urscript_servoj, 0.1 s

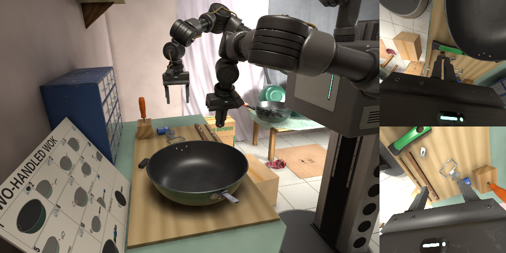R joints 126 22 -131 85 -68 35 -111, 587 -264 210, -1 0 -100, 98 -19 -1, 73. L joints 106 4 -93 102 -69 11 106, 459 -59 163, 2 -28 -96, 100 7 0, 7. Torso joints 598. Base. Camera 701 727 475, -15 -92 -36, -98 18 -5
servoj([2.1937, 0.3898, -2.2794, 1.4855, -1.1830, 0.6111, -1.9421]) # right
rq_move(86) # right
servoj([1.8523, 0.0691, -1.6260, 1.7766, -1.1978, 0.1962, 1.8453]) # left
rq_move(239) # left
set_torso([0.598])
set_base([0.000, 0.000, 0.0000])

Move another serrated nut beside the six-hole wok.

servoj([2.1221, 0.4099, -2.2653, 1.4783, -1.1683, 0.5391, -2.1065]) # right
rq_move(14) # right
servoj([1.8598, 0.1886, -1.5920, 2.0391, -1.2175, 0.1439, 2.0645]) # left
rq_move(255) # left
set_base([0.000, 0.000, 0.0002])
